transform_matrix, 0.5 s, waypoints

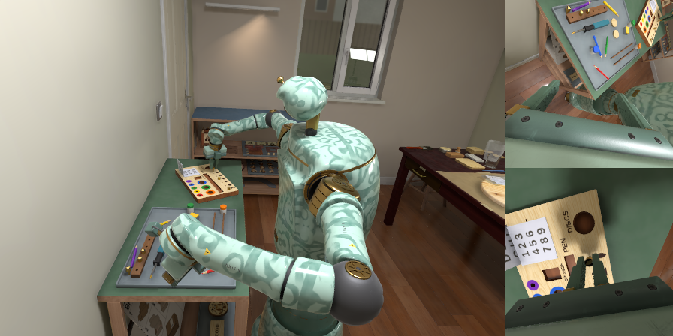R 389 -602 65, 9 -19 -98, -91 -41 0, 14. L 425 296 220, 2 -60 -80, -68 -59 43, 105. Base. Camera 367 873 735, -11 -90 -41, -99 10 6
right matrix: 0.401 -0.912 0.086 0.389 -0.891 -0.410 -0.195 -0.602 0.213 0.001 -0.977 0.065; gripper: 0.014
left matrix: 0.732 -0.681 0.020 0.425 -0.534 -0.591 -0.604 0.296 0.423 0.432 -0.796 0.220; gripper: 0.105
base: 0.000 0.000 0.000

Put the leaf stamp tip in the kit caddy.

right matrix: 0.404 -0.912 0.074 0.389 -0.892 -0.410 -0.190 -0.601 0.203 0.010 -0.979 0.056; gripper: 0.012
left matrix: 0.732 -0.681 0.020 0.425 -0.534 -0.591 -0.605 0.296 0.423 0.432 -0.796 0.220
